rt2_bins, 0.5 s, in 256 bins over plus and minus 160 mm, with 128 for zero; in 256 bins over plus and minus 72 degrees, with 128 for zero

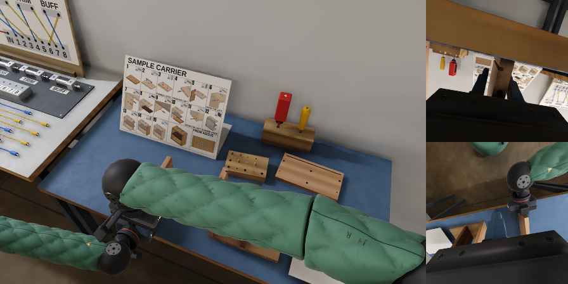R 595 -37 232, 0 0 -100, 0 100 0, 0. L 741 60 39, 97 3 -26, -3 100 0, 36. Base. Camera 363 -307 931, 60 24 -76, 38 -93 0

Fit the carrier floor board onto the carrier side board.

0 128 128 128 128 128 128 255 128 129 128 128 128 128 250 128 128 128
